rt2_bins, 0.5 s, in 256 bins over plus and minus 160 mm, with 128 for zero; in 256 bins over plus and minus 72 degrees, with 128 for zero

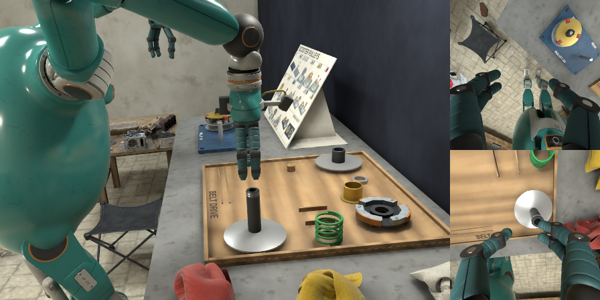R 175 -579 150, 0 0 -100, -68 -74 0, 42, tips 0 -30 145, 12 30 146, -12 29 146. L 484 147 284, -1 1 -100, 0 -100 -1, 79, tips 0 49 146, 12 -48 147, -12 -48 147. Base. Camera -317 -1100 441, 60 72 -34, 75 -66 -7

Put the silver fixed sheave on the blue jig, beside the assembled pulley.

0 119 115 114 128 128 131 169 128 128 128 128 128 128 128 128 128 128 128 128 128 128 128 94 128 128 128 128 128 128 128 128 128 128 128 128
